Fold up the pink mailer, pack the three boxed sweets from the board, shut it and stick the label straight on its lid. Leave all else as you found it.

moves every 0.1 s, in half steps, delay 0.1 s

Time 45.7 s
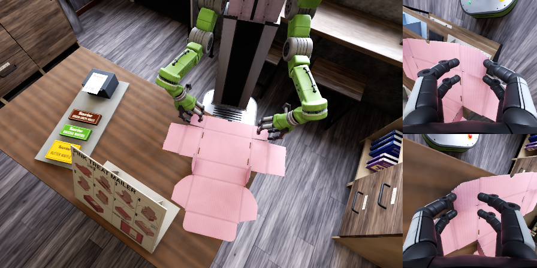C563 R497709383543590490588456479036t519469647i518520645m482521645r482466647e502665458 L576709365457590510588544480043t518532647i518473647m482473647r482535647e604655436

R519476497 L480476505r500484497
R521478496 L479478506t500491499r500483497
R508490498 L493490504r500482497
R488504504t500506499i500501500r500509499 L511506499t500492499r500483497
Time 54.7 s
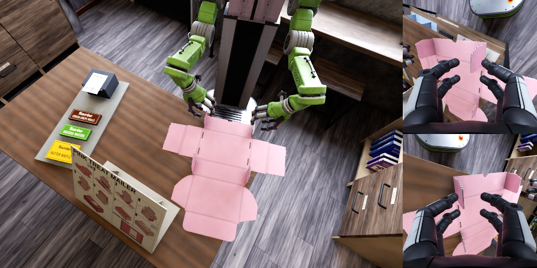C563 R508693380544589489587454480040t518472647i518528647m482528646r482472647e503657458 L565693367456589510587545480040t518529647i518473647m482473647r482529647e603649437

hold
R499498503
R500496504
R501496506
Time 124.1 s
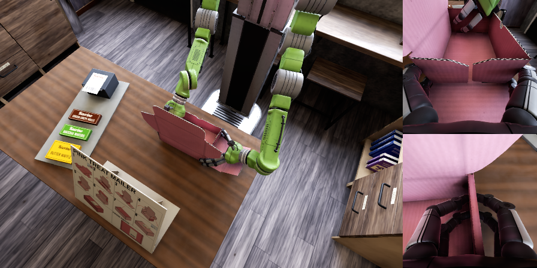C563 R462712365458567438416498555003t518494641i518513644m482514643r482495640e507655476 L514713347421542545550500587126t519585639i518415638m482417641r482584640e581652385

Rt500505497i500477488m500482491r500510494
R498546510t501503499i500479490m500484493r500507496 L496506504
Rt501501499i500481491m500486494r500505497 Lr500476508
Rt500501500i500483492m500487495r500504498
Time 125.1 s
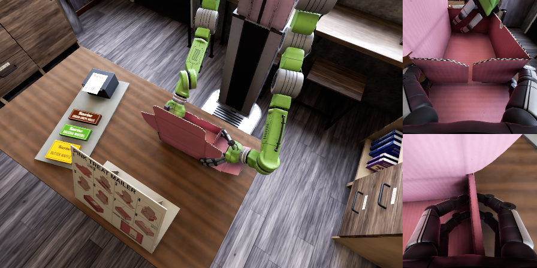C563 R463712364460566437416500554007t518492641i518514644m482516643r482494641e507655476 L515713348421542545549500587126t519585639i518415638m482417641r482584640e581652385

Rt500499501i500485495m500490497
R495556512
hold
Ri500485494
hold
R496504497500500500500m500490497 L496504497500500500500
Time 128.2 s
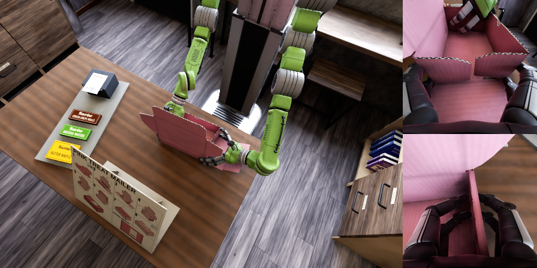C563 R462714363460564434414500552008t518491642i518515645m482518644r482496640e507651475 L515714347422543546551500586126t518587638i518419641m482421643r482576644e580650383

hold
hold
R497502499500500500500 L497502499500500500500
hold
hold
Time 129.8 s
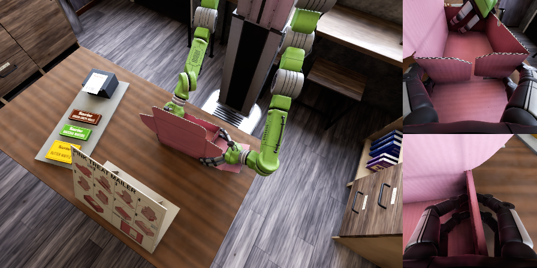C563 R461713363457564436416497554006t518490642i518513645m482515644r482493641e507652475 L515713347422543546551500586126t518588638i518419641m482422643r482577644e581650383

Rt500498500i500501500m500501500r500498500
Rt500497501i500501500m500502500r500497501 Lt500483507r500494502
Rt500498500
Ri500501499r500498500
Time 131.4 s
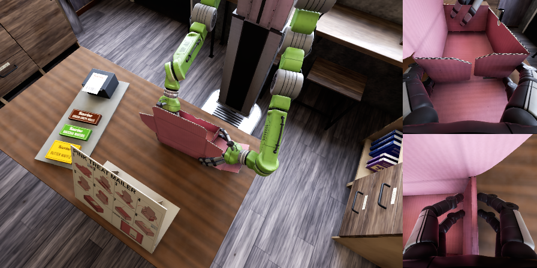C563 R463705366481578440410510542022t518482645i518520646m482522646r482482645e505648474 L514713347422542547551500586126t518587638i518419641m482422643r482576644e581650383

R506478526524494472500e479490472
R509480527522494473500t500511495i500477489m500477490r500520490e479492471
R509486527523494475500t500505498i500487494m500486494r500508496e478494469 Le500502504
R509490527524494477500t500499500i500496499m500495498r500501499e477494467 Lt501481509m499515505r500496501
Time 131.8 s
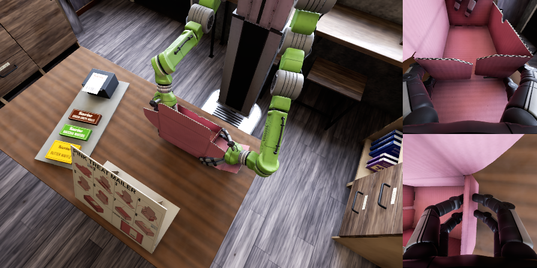C563 R464701371499588452411520540005t518490643i518511643m482513644r482492643e502646470 L515713347423542548553500585126t517589636i518420642m482423643r482577643e581650383

R509490527525494479500i500497500m500498499r500501499e474492466 Le502502508
R507492519519494484500
R505496511t500501499i500492497m500497499r500506497 Lm499511504
Rt500503499i500489495m500492497r500508496
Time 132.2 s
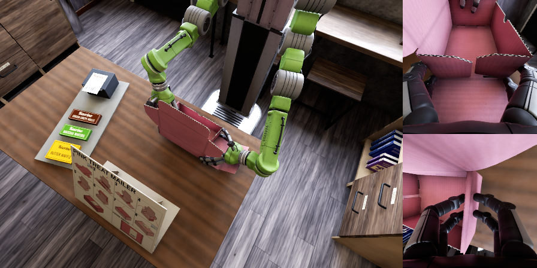C563 R466699375511593465412526539009t518489643i518514644m482513643r482489644e498645464 L515714347423542548553499585126t518589637i518421642m482425644r482577643e580650382

Ri500488495r500509496
Rt500503499i500488495r500510495
Rt500502499i500490496r500509496
R503504501t500501500i500491497m500495498r500508497
R503510501m500496498r500507497
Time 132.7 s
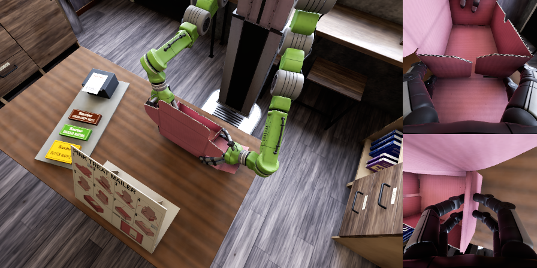C563 R466699375512593465412526539007t518489643i518513644m482512643r482489644e497645464 L515713348423542549553500585126t518589637i518421642m482425645r482577643e580649382

R503512501i500492497
R504514503m500496499r500505498
R504514503t500499500i500493497m500497499r500504498
R505516502r500503498 Lt501481508m499511503r499497501
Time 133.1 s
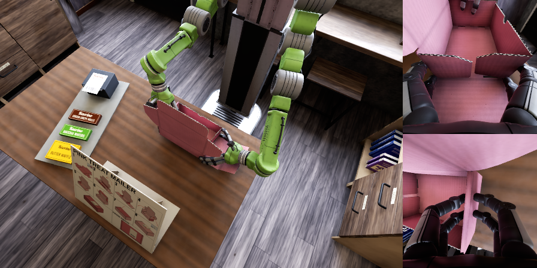C563 R466701375512593465412526539008t518490643i518514644m482513643r482489644e497645464 L515713348423542548553500585126t518589637i518421642m482425645r482577643e580650382

R504516500t500498501i500493498m500498499
R504516500t500501500i500491497m500495498r500505498
R504514500t500504498i500487494m500491496r500509496
R506510499t500504498
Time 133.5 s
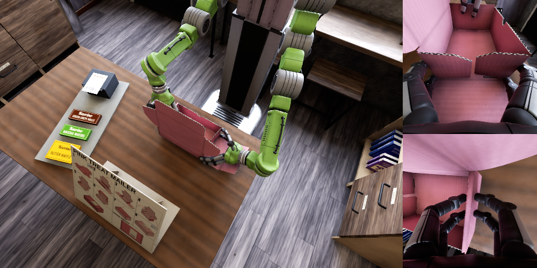C563 R465704375512593466412526539011t518488643i518515644m482514644r482489643e497646464 L515714347423543548553500585126t518588637i518421642m482425644r482577643e580650383

Rt500502499i500487495m500492497r500507497
R507504501t500500501i500488496
Rm500493498
R501500502500500500500i500489496 L501500502500500500500
Lm499511504r499497502
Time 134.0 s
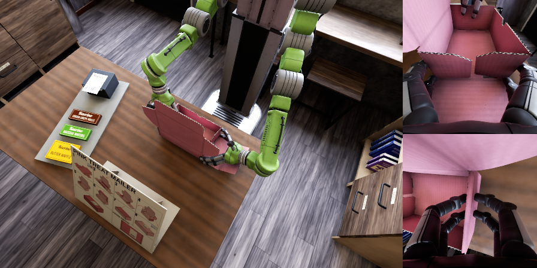C563 R465705376511593466412525540008t518491643i518515644m482513643r482490643e497647464 L515714347424543548553500585126t518588637i518421642m482425644r482577643e580650383

R502500499t500500499m500494498 L500500500i500506502m499511503r499498501
Ri500490497m500495498 Lm499512504r499498501
R503500501
Ri500491497m500496498r500507497
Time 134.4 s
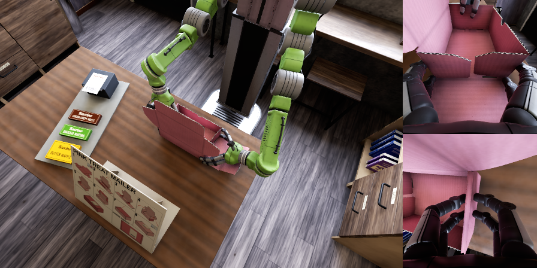C563 R465704375511593466412526540007t518490643i518513644m482512643r482489643e497646464 L515713347424543549554500584126t518587638i518420642m482424644r482575644e581649382

R504502500i500492497r500506497 L497500499501496502500
R507506501503502501500t500499500m500497499r500506498 L495500498501492502500
R509508500504504503500 L493500499501490502500e504512516
R509508500t500501500i500490496m500495498 L493500499
R501496502497498499500i500487496m500492497r500507497 L501500502500502500500m499510503r499498501
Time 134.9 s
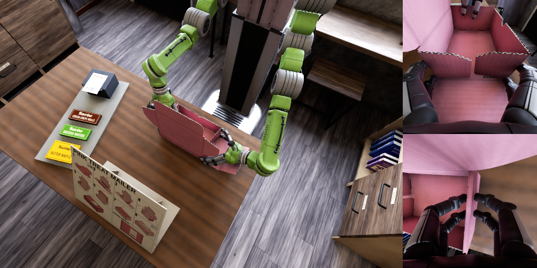C563 R465705375509594467412524542010t518489643i518515644m482514644r482491643e497646463 L515713347423543547552500585126t518588638i518421642m482425644r482576643e581650383

R499496503
R500498500499498498500i500488495
Rt500502499i500490496m500495498r500509496
hold
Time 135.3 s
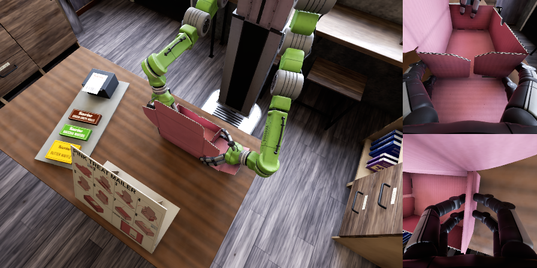C563 R465704375511593466412525540007t518490643i518513644m482511643r482489643e497647464 L516713347424543548554500584126t519586638i518419641m482424644r482575644e581650383

hold
R504500500500498500500t500501500i500495498m500497499r500505498 L497500504
R508498498t500499500i500499500m500499500r500500501 Li500508504m499511504
R512498496i500501500m500501500r500499500
R514498497t500498501m500501500r500498500
R513498496t500497500i500499499m500500499r500498499
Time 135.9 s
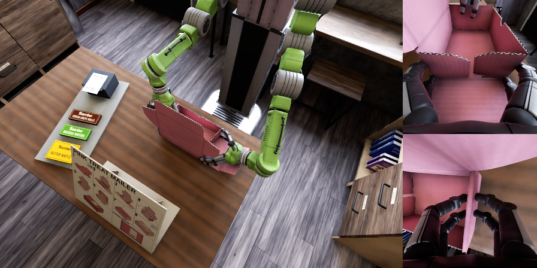C563 R466704375511593466412525540011t518490643i518517645m482515644r482488644e497646464 L516713347424543548554500584126t518586639i518419641m482424644r482575644e581650383

R512498496t500497500i500498499m500499499r500498500 Lm499511503
R510500497t500489502i500504500m500506500r500488501
Rt500488503i500505500m500507501r500485502
R504502500t500489503i500504500m500508501r500488502
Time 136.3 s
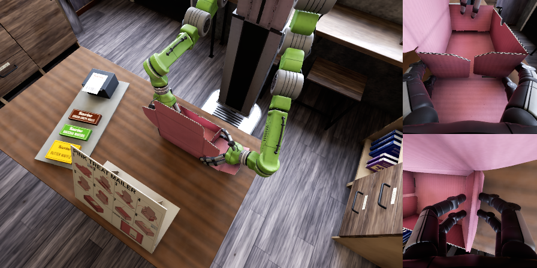C563 R467703374511593466412525540024t518484644i518524646m482522645r482483644e498646464 L516713347424543548554500584126t518586639i518419641m482424644r482575644e581650383

Ri500502500m500506501r500495501
Rt500497501
Rt500498500m500499500
Rm500498500
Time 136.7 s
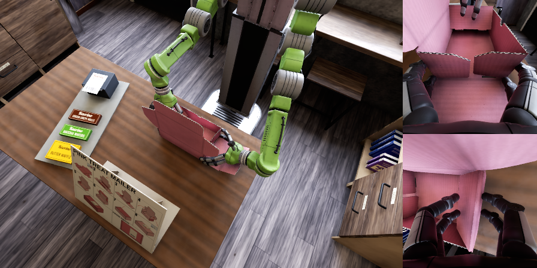C563 R468704374511593466412525540040t518473647i518530646m482530646r482472646e498646463 L516713347424543548554500584126t518585639i518419641m482424644r482574644e581650383

hold
R500498504500502500500t500502500i500501500m500498500r500502500e500488500 Li500509504m499510504r500499501e498488492
R504488513505512497500i500497500m500497500r500503500e504488504
R508478525512520496500t500511497i500484496m500485496r500515496e506494508
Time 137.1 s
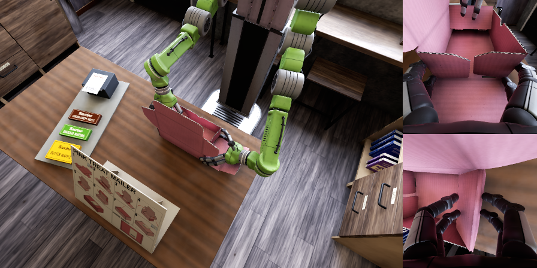C563 R468703375511594466412525541041t518473646i518530646m482528646r482473646e498645464 L515713347424543548553500585126t518585639i518418641m482424644r482574644e581649383

R511472530515514495500t500521493i500469489m500470489r500529489e503502501 Le499500498
R510470529516504492500t500522491i500468486m500467485r500531486e496496491
R513474522518496491500t500518491i500470485m500468483r500529485e491494482 Li500511504m499508502e499498498
R518478518518494491500i500477489m500475487r500522487e489490479 Lm499505501
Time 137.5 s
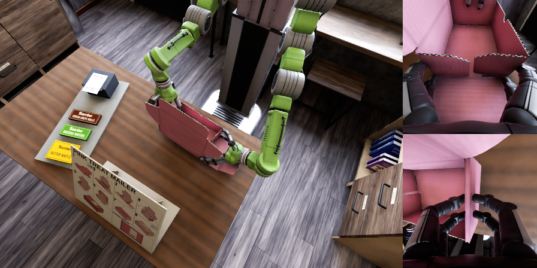C563 R469699380511596474417524550005t518490641i518511641m482512642r482491641e499645464 L516713348424543549554500584126t518586638i518418641m482428645r482574644e580648382

R518482513521494492500i500479490m500479488e490484471 Lm499502501
R518486509522494496500t500515491i500476488m500477487r500528481 Lm499501500r500499500
R517492503518496500500t500517490i500474486m500476485r500532477 Lm499500500
R515498499513496503500i500473486r500533476
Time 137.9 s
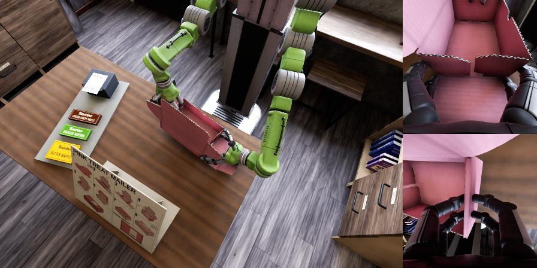C563 R472695383513598488416518552005t518490641i518511640m482508641r482488644e497642460 L516713348425543551556501583126t518587637i518421642m482431646r482576644e580647381

R513504498507496501500 Lm499499500
R513510498 Lm499499500
R513516498m500476485 Lm499500500
R513518498i500472485m500475485 Lm499500500
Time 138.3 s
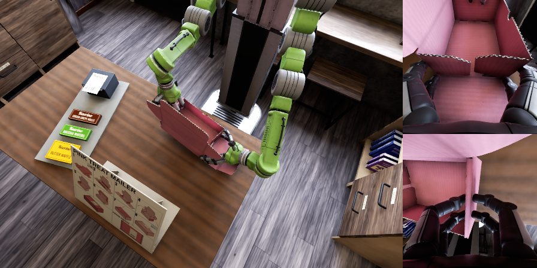C563 R472695383509599491416513553004t518491641i518512640m482509641r482490643e498641459 L516713348425543551556501583126t518587637i518420642m482430646r482576643e580647380

R514514497r500532476 Lm499499500
Rt500514492i500471485 Lm499499499r500498501
Ri500471484m500472482r500530479 Lm499499499
Li500510504m499499500
Lm499499500
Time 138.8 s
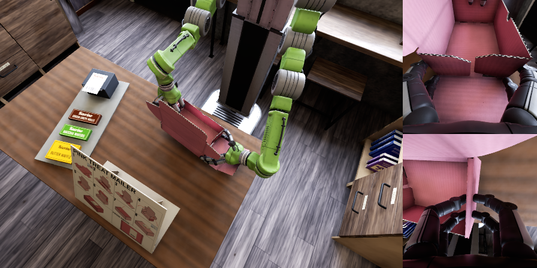C563 R472697383509599491416512553004t518492640i518512640m482509641r482490643e498642458 L516713347426544551557501582126t518587637i518420642m482430646r482576643e580647380

Lm499499500
Lt500487506i500507503m499499500
R511506499502496495500 Lt500496502i500502501r500499500
R509504500 Lt500501500i500499500r500501500e504514516
R507502501501496497500 L494502501t500501499i500499499m500498500r500501500
R507502501501498497500 L500502500t500500499i500498498m500496499r500501500
R505500502501498497500t500515491 L502502499t500500499i500497497m500495499r500502500
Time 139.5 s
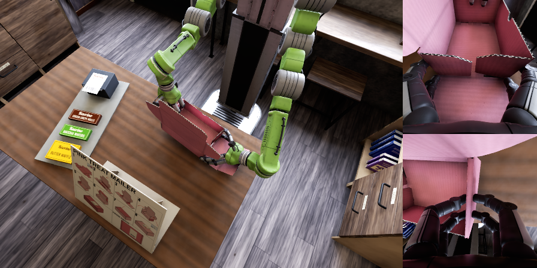C563 R472697383508599491416512552004t518492640i518512640m482509641r482490643e498643459 L516713347425544550556501583126t518591635i518420642m482431647r482578642e580648381

R501500502499498498500 L505502497t500503497i500492495m500489497r500506499
L507502496t500508493i500484491m500477488r500515492
Rm500473483 L513498496t500512490i500483491m500466478r500526483
R501496502 L532476484t500508494i500487493m500475483r500528479
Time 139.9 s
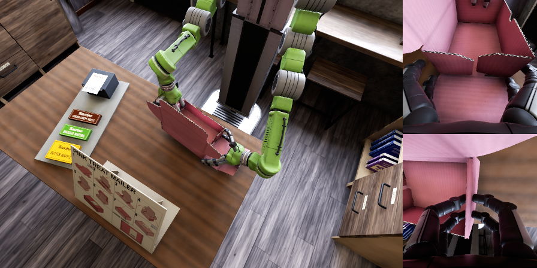C563 R472697383508599490416512553004t518491641i518511640m482509641r482490643e499643459 L517714346424543549554500584126t518595631i518411636m482420643r482583641e581648381

L551452472t500503498i500494496m500488491r500522481
R497502499500496496500 L560438463i500498498m500497498r500505495
R495506494497496495500 L557440467i500499499r500495504
R491510491496494496500 L536462478r500492507
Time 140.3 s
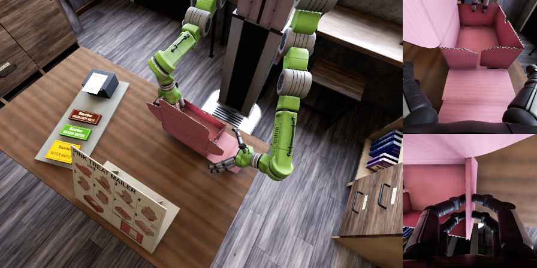C563 R472697383509599491415512551003t518491641i518510641m482509641r482490643e498643459 L526706341424543548553500585126t518601627i518399629m482398629r482611620e585644379

R491510491496494496500 Lm500501500r500496503
R491510491496494496500 L501496502r500500499
R491508491496496496500
R492510493496496496500
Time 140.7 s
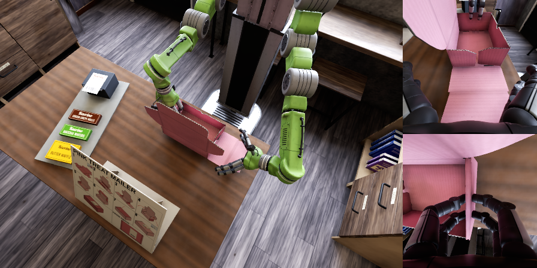C563 R471700380513599489414516548003t518491641i518510641m482509641r482490643e496643457 L531701338424543548553500585126t518601627i518398628m482400630r482599632e587641377

R492508493496494496500 Lm500497498
R492510493496494496500
R494508492496496496500
R496506496498498496500
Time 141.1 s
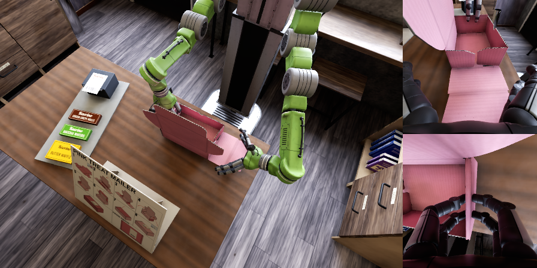C563 R469702378516598488412520544003t518491641i518510641m482509641r482490643e494644454 L531701338424543548553500585126t518601627i518398628m482398629r482598633e587641377

hold
Rt500517490i500474484m500474484r500529480
R500498504497500499500
hold
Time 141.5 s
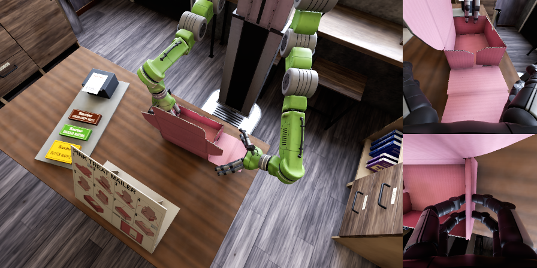C563 R468703377518598487412521543003t518491641i518510641m482509641r482490643e493644454 L531701338424543548553500585126t518601627i518398628m482398629r482598633e587641377

hold
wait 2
L500498504
hold
L502496504
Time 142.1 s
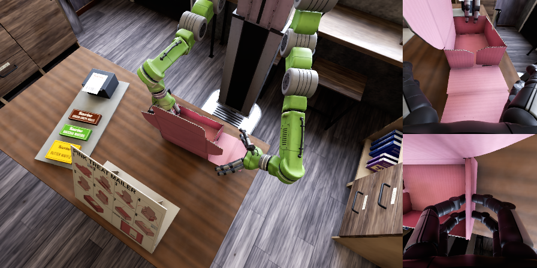C563 R468703377518597487412522543003t518491641i518510641m482509641r482490643e493644454 L531701338424543548553500585126t518601627i518398628m482398629r482598633e587641377

hold
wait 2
L499498503t500499501i500501501m500501501r500503497
Lt500493507i500508506m500508506r500496502
Lt500483514i500518513m500518513r500486509
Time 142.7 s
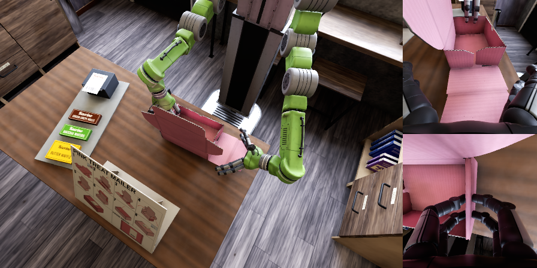C563 R468703377518597487412522543003t518491641i518510641m482509641r482490643e493644454 L531701338424543548553500585126t518601627i518398629m482398629r482598633e587641378

Lt500478516i500524515m500524515r500480511
Lt500481512i500521512m500521512r500484508
Lr500492502
hold
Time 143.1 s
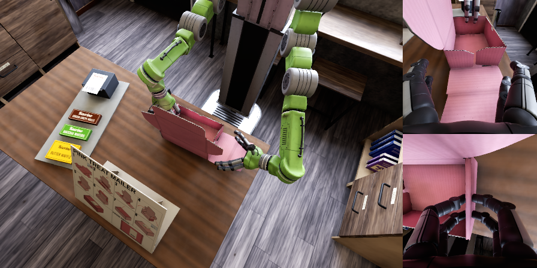C563 R468703377518597487412522543003t518491641i518510641m482509641r482490643e493644454 L531701338424543548553500585126t518579644i518420644m482421644r482575648e587641378

Li500502501m500502501
hold
L500492509t500495500i500506500m500506500r500496499e502508513
L501478520499498498500t500489500i500512500m500512500r500490500e504516534
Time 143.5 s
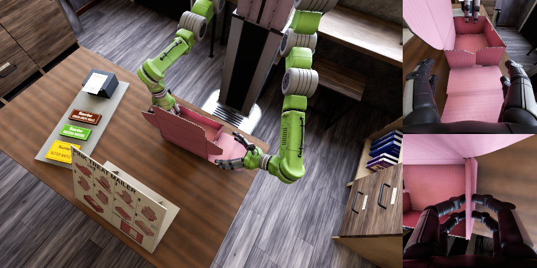C563 R468703377518597487412522543003t518491641i518510641m482509641r482490643e493644454 L531701338424543548553500585126t518574647i518426646m482426646r482573647e587641378

L501468529498498496500t500489500i500512500m500512500r500488500
L499466534498498496500t500491500i500511500m500511500r500488500e504514547
Rt500518489i500473483m500475485r500529481 L495468534t500494500i500511500m500511500r500489500e502520544
L489470532499500498500t500495500i500512500m500511500r500489500e500520540
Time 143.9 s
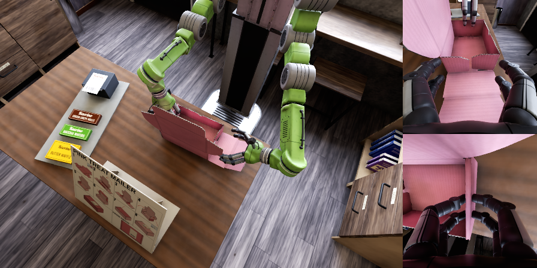C563 R468703377518597487412522543003t518491641i518510641m482509641r482490643e493644454 L531696343424546546552500586105t518561647i518440647m482440647r482560647e588643387

L481474530499500498500t500494500i500511500m500511500r500488500
L476482528499498498500t500493500i500512500m500511500r500488500
L471486526499498498500t500492500i500512500m500511500r500488500
L465488524499498498500t500491500i500512500m500512500r500488500
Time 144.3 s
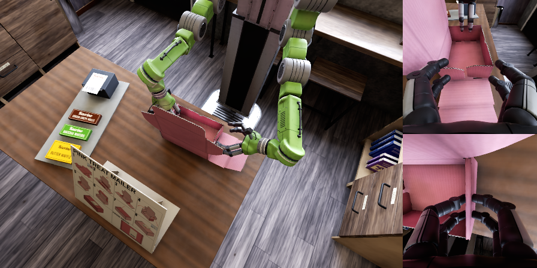C563 R468703377518597487412522543003t518491641i518510641m482509641r482490643e493644454 L527691348424548545551500586083t518553647i518454647m482454647r482546647e588646395

L462490523499500498500t500491500i500512500m500512500r500488500
L462494521498500496500t500491500i500510500m500511500r500490500
L462496519498498496500t500491500i500505500m500505500r500495500
L462500519t500489500i500504500m500504500r500496500
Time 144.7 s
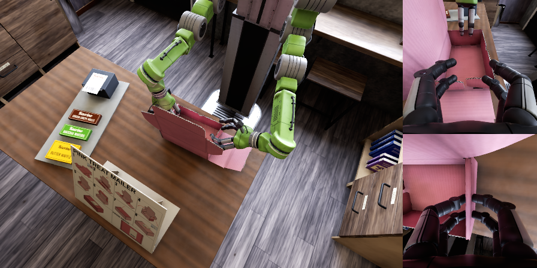C563 R468703377518597487412522543003t518491641i518510641m482509641r482490643e493644454 L519689353425550544550499586057t518542647i518468647m482468647r482532647e585647399

L462500519497498499500t500496500r500498500
L462502519496498497500t500491498i500515496m500516496r500485496
L464502518t500497500i500501500m500501500r500499500
L462504517499498498500t500494499i500504499m500504499r500496499
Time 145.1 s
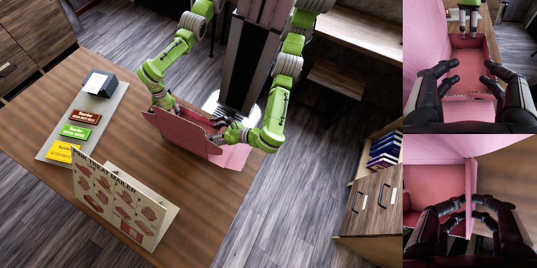C563 R468703377518597487412522543003t518491641i518510641m482509641r482490643e493644454 L511690356426552542549500587041t518532647i518475646m482475646r482525646e583648402

L463508516498498496500t500499500i500493501m500493501r500506501
L463512516498496496500t500499500i500495501
L463514516496496497500m500496501
L466516517r500502501
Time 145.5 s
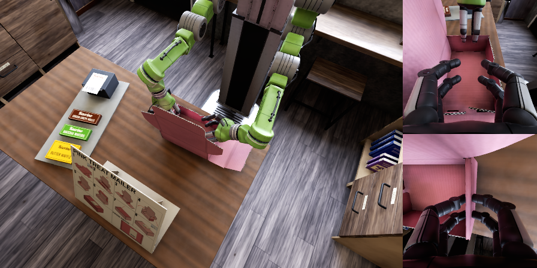C563 R468703377518597487412522543003t518491641i518510641m482509641r482490643e493644454 L503692359426554541548499588038t518528646i518474646m482474646r482526646e581649404

L468518516499498498500
L469522513499498498500
L470524513
L475530513
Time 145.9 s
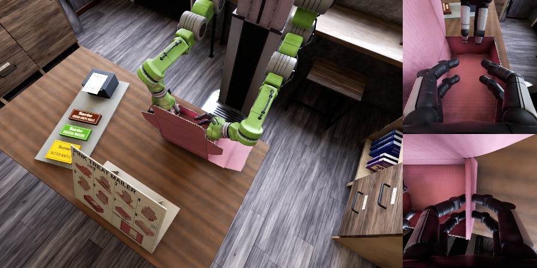C563 R468703377518597487412522543003t518491641i518510641m482509641r482490643e493644454 L496696362427556539547499588040t518528646i518472647m482472647r482528647e578651405

L477530512
L478532509
L484524508
L494510505
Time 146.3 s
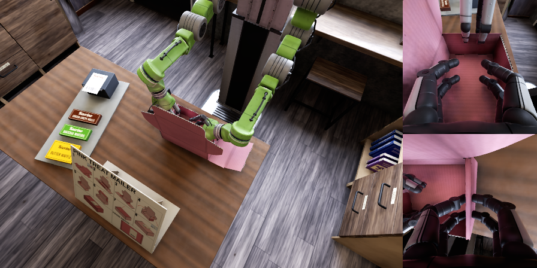C563 R468703377518597487412522543003t518491641i518510641m482509641r482490643e493644454 L491703364427556539547499588040t518528646i518472647m482472647r482528647e576653404

L499502503
Rt500518488m500476486r500528481
hold
L494502505
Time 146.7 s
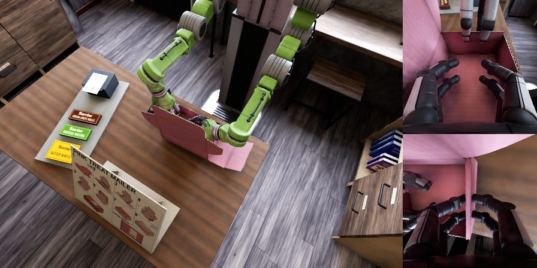C563 R468703377518597487412522543003t518491641i518510641m482509641r482490643e493644454 L489704364427556539546500589040t518528646i518472647m482472647r482528647e576653404

L479510515
L466518521
L461518524
L461518524
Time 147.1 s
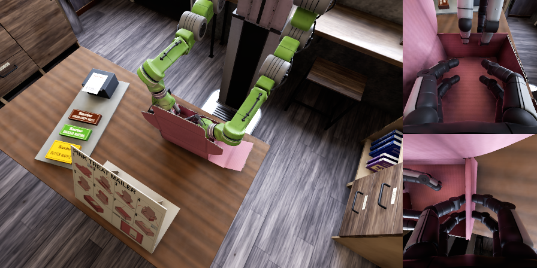C563 R468703377518597487412522543003t518491641i518510641m482509641r482490643e493644454 L484707367427556539546500589040t518528646i518472647m482472647r482528647e574654404

L462518523
L468516521
L479512515
L487506509
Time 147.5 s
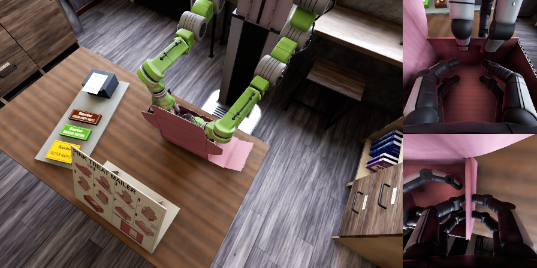C563 R468703377518597487412522543003t518491641i518510641m482509641r482490643e493644454 L476711371427556539547499588040t518528646i518472647m482472647r482528647e570655404

L488506508
L491510509
R503496501 L495514507
L498516505r500501500
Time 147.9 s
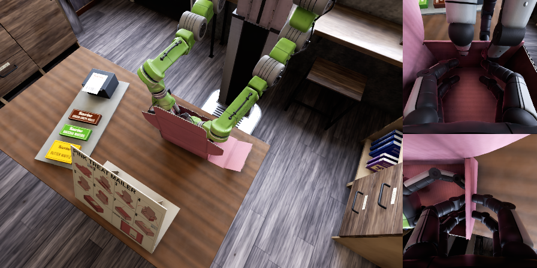C563 R468703377517598487412522543003t518490641i518510641m482509641r482490643e493645454 L474712372427556539546500589040t518528646i518472647m482472647r482527646e569655404

hold
Rt500519488i500472482r500527482
Lr500501501
hold
Li500498500m500499500
hold
R502494499t500510495i500485493m500486494r500515493
R503498501500498500500t501500500i500499500m500499500r500501500 Lm500498501r500501502
